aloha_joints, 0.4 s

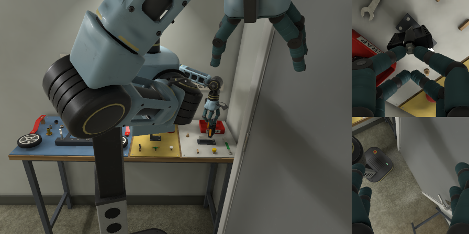R joints 71 145 -19 102 -24 115 -135, 139 -398 658, 43 29 -86, 71 -70 12, 112, tips 19 -66 131, 19 66 131, -19 66 131, -19 -66 131. L joints 56 57 -75 100 -110 80 -111, 458 270 134, 1 0 -100, -89 -45 -1, 8, tips 19 11 131, 19 -13 131, -19 -6 129, -19 7 129. Torso joints 844. Base. Camera -113 -715 731, 31 83 -46, 95 -32 6
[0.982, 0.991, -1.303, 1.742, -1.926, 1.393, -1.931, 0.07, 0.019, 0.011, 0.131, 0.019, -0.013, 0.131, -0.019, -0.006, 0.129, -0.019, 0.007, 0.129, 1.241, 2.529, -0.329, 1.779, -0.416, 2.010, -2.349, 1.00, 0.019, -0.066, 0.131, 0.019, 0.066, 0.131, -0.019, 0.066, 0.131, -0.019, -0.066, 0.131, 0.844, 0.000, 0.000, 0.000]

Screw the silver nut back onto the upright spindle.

[1.021, 0.956, -1.292, 1.710, -1.907, 1.434, -1.985, 0.01, 0.019, 0.009, 0.131, 0.019, -0.010, 0.130, -0.019, -0.005, 0.128, -0.019, 0.006, 0.128, 1.240, 2.528, -0.329, 1.778, -0.417, 2.009, -2.349, 1.00, 0.019, -0.066, 0.131, 0.019, 0.066, 0.131, -0.019, 0.066, 0.131, -0.019, -0.066, 0.131, 0.844, 0.000, 0.000, 0.000]
